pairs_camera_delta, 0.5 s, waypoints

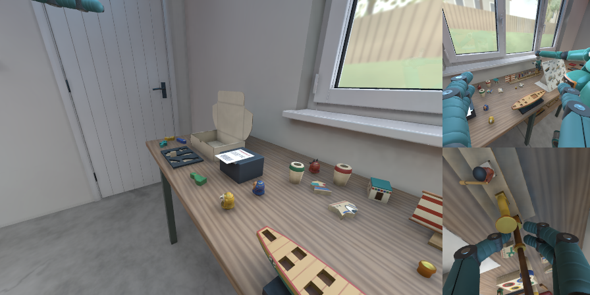R 705 268 -35, 17 98 10, 97 -18 14, 18, tips 0 -17 143, 12 19 145, -12 19 145. L -200 -201 186, 99 13 -1, -6 36 -93, 126, tips 0 75 145, 12 -74 147, -12 -74 147. Base. Head 34 21. Camera 310, 0 -94 -35

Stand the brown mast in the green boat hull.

R: position x=-1 y=+27 z=+5 rotation rx=-0.3 ry=-0.1 rz=+0.2 grip=+7 thumb thumb_x=+0 thumb_y=-5 thumb_z=+2 index index_x=+0 index_y=+3 index_z=+2 middle middle_x=+0 middle_y=+3 middle_z=+2 | L: position x=+0 y=+0 z=-1 rotation rx=+0.1 ry=+0.0 rz=+0.2 | base forward=+0 left=+0 turn_left=+0.0
